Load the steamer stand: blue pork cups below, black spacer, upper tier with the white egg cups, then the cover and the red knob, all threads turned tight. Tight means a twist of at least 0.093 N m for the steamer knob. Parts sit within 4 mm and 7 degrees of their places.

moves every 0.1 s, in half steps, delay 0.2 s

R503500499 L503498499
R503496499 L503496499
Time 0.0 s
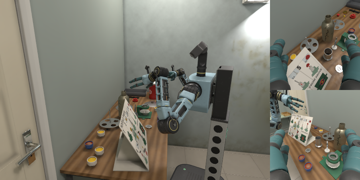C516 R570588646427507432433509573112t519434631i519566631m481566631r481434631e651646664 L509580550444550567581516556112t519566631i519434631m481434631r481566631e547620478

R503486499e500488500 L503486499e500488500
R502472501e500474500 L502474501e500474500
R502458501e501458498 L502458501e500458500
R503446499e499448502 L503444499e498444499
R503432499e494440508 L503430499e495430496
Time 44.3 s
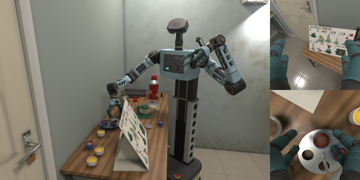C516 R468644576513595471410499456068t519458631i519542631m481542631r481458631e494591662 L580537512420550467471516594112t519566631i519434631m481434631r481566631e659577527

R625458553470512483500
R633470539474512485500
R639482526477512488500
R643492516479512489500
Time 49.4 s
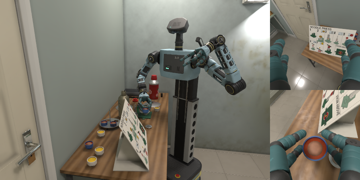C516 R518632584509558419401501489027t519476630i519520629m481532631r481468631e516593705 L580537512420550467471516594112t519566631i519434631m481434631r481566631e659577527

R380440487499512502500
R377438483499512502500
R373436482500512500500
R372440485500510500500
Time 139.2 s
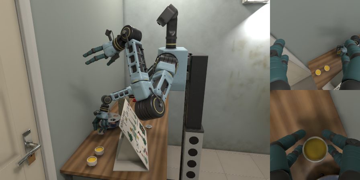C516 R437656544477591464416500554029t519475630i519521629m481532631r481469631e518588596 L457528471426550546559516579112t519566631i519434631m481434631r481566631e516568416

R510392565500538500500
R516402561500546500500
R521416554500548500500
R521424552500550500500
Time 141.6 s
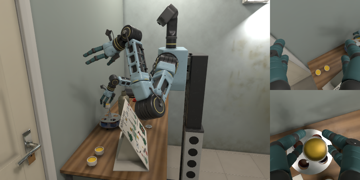C516 R441633597463591520549500587029t519475630i519521629m481532631r481469631e532594613 L457528471426550545559516579112t519566631i519434631m481434631r481566631e516568416

hold
hold
hold
R499514502
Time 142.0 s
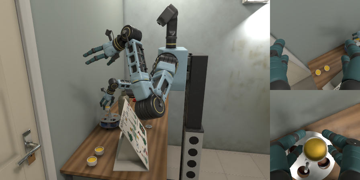C516 R441637598465591524555500584029t519475630i519521629m481532631r481469631e533594612 L457528471426550546559516579112t519566631i519434631m481434631r481566631e516568416

R497528501
R497540501
R498540499
R500534500
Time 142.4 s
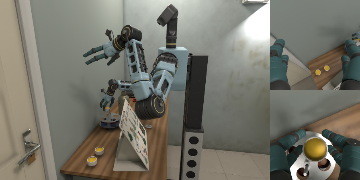C516 R441640599465591524555500584029t519475630i519521629m481532631r481469631e532594611 L457528471426550546559516579112t519566631i519434631m481434631r481566631e516568416

R502528501
hold
hold
hold
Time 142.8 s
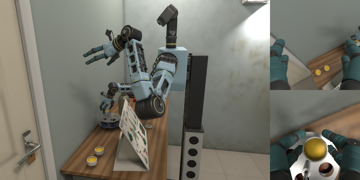C516 R440646598465591524555500584029t519475630i519521629m481532631r481469631e533595610 L457528471426550545559516579112t519566631i519434631m481434631r481566631e516568416

hold
R502504501
R502508501
R502512501
R502510501
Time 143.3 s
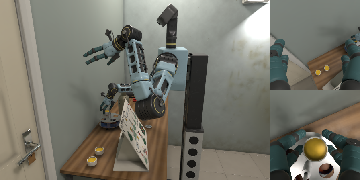C516 R440646598465591523555500584029t519475630i519521629m481532631r481469631e533595609 L457528471426550546559516579112t519566631i519434631m481434631r481566631e516568416

R504508502
hold
hold
hold
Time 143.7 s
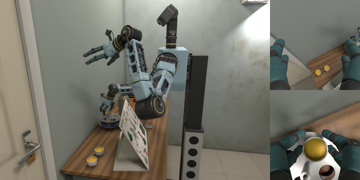C516 R440648598465591524555500584029t519475630i519521629m481532631r481469631e533595609 L457528471426550546559516579112t519566631i519434631m481434631r481566631e516568416

hold
R502500501
R502504501
R502506501
R502506501m500488498r500512498
Rt500496501i500505501m500493499r500507499
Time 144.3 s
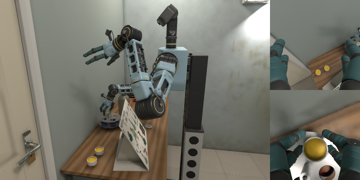C516 R440649598465591524555500584029t519475630i519521629m481532631r481469631e533595609 L457528471426550546559516579112t519566631i519434631m481434631r481566631e516568416

Rt500489501i500514502m500502500r500497500
Rt500484501i500520502m500509500r500490500
Ri500517501m500510500r500489500
hold
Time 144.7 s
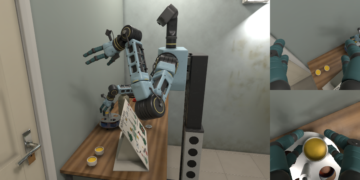C516 R440649598465591524555500584043t519468631i519528631m481534631r481467631e533595609 L457528471426550546559516579112t519566631i519434631m481434631r481566631e516568416

Rt500497500m500504500r500496500
Rr500499500
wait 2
R503478503499502502500
R505454509
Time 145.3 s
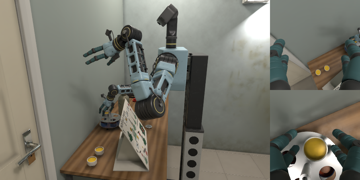C516 R440649598465591523555500584067t519458631i519542631m481542631r481458631e533595609 L457528471426550546559516579112t519566631i519434631m481434631r481566631e516568416

R514424523502504505500e509492530
R523402538504506506500e516490544
R533386555507508509500
R540380565509510510500
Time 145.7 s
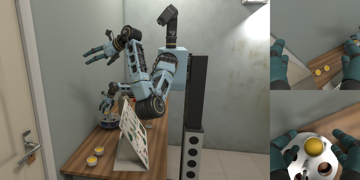C516 R441642600463590524556500583067t519458631i519542631m481542631r481458631e534595610 L457528471426550546559516579112t519566631i519434631m481434631r481566631e516568416

R546378571509512510500
R550380577509512510500e531480556
R555386581507514509500e533478557
R561394588508514508500e536474559
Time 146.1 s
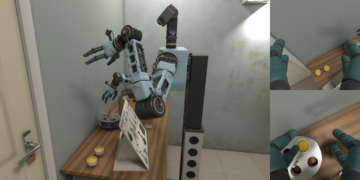C516 R448620612459586531561501579067t519458631i519542631m481542631r481458631e540593621 L458528471426550546559516579112t519566631i519434631m481434631r481566631e516568416

R571408595507518505500e544476555
R581424601504520502500e556476554
R591450603501522498500e571478549
R599476605497524497500e584480542
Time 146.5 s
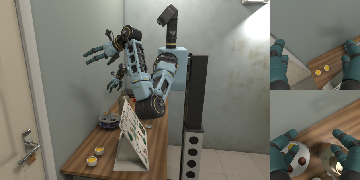C516 R458605626459583537567501574067t519458631i519542631m481542631r481458631e547589630 L457528471426550546559516579112t519566631i519434631m481434631r481566631e516568416

R608506599496526494500e598484530
R614528591492528492500e606488516
R616548579491528490500
R618560569491528490500
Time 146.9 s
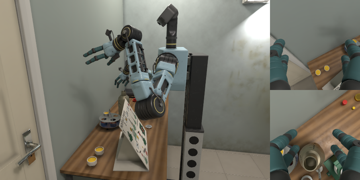C516 R475603642466585539577501564067t519458631i519542631m481542631r481458631e563586636 L458528471426550546559516579112t519566631i519434631m481434631r481566631e516568416

R622568560491528490500
R624572550492528492500
R628574541492530492500e613500448
R631574533493530495500e608494439
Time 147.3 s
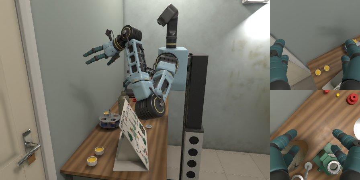C516 R491612651474588539584501554067t519458631i519542631m481542631r481458631e576586634 L458528471426550546559516579112t519566631i519434631m481434631r481566631e516568416

R632576527493530495500e605490431
R634578521495532496500e599486424
R632578516497532497500e585496406
R631580514499532497500e569504386
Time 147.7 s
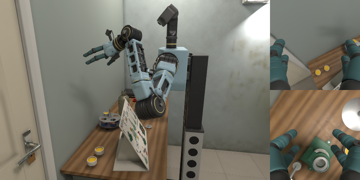C516 R514626657483591538593502538067t519458631i519542631m481542631r481458631e598586621 L458528471426550546559516579112t519566631i519434631m481434631r481566631e516568416

R628582510499532497500e549514369
R625584507501534498500e532516362
R622586503501534498500e518514369
R617586501503534499500e513504391
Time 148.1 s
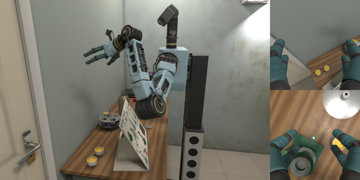C516 R535638659490592539598501521067t519458631i519542631m481542631r481458631e607587602 L458528471426550545559516579112t519566631i519434631m481434631r481566631e516568416

R600578499503530499500e504502413
R579564498503524499500e490508424
R550542499503516499500e486510446
R526522500e487510469
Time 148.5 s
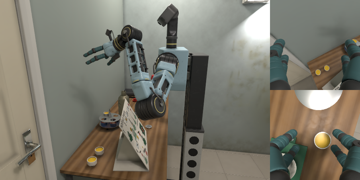C516 R552651659498591541600501504067t519458631i519542631m481542631r481458631e609588586 L458528471426550545559516579112t519566631i519434631m481434631r481566631e516568416

hold
hold
hold
hold
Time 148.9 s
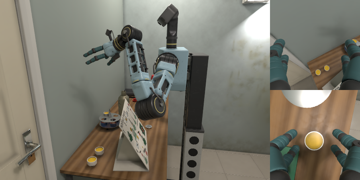C516 R555654659499591542600501500067t519458631i519542631m481542631r481458631e607589582 L458528471426550546559516579112t519566631i519434631m481434631r481566631e516568416

hold
hold
R498502499
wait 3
R499514508
R498526516
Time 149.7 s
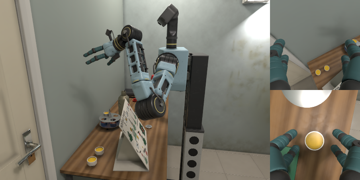C516 R554654658499591542600501500067t519458631i519542631m481542631r481458631e607589582 L458528471426550546559516579112t519566631i519434631m481434631r481566631e516568416

R498540521501500498500
R498546516
R498544510
R500536504t500506500i500494500m500494500r500506500
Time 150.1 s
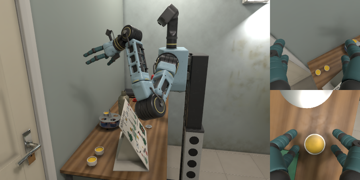C516 R554659661500591542600500500067t519458631i519542631m481542631r481458631e605591584 L458528471426550546559516579112t519566631i519434631m481434631r481566631e516568416

R499524502t500512500i500488500m500488500r500512500
R502514501t500512500i500488500m500488500r500512500
Rt500511500i500489500m500488500r500512500
Rt500502499i500496499m500496499r500504499
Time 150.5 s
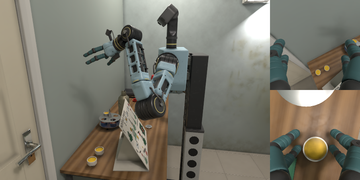C516 R554664662500591542600500500049t519468631i519533631m481534631r481466631e603592584 L458528471426550546559516579112t519566631i519434631m481434631r481566631e516568416

Rt500503499i500493498m500491498r500509498
Rt500504498i500491497m500487497r500513497
Rt500505499
R500500500
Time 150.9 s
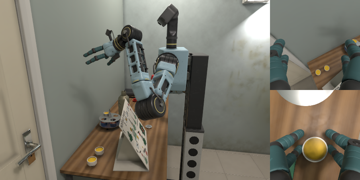C516 R554664662500591542600500500035t519473630i519525630m481532631r481468631e603592584 L458528471426550546559516579112t519566631i519434631m481434631r481566631e516568416

Ri500498500
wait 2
R497482501500498500500e508492506
R494462500500496500500e514488508
R475436498500484500500
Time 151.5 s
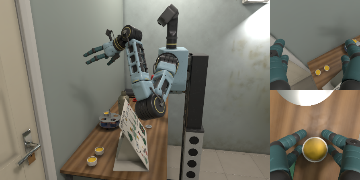C516 R554664661500591542600500500027t519477629i519520629m481532631r481468631e603592584 L458528471426550546559516579112t519566631i519434631m481434631r481566631e516568416

R454422491500474500500
R433410489500462500500
R419406486500454500500e515486547
R413406485499450502500e512488559
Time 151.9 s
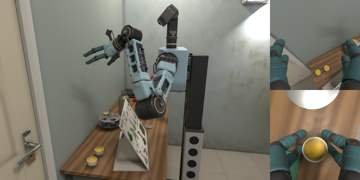C516 R549655661496591542600500509027t519477629i519520629m481532631r481468631e606590587 L458528471426550545559516579112t519566631i519434631m481434631r481566631e516568416

R409408484497448501500e504490569
R408410481497448501500e494494571
R407412478500448500500e485496576
R409414475500448500500e478498578
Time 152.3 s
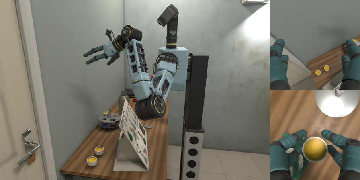C516 R535639658485591540594500535027t519477629i519520629m481532631r481468631e607588597 L458528471426550546559516579112t519566631i519434631m481434631r481566631e516568416

R408416472500448500500e469500580
R407418468499448502500e459500583
R405418462499448502500e448500582
R404420455499450502500e436500586
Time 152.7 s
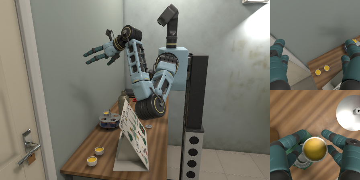C516 R520626654475591534580499561027t519477629i519520629m481532631r481468631e603588609 L458528471426550546559516579112t519566631i519434631m481434631r481566631e516568416

R400420449499450502500e422498587
R398420444499450502500
R395420441499452502500
R394420436499454502500
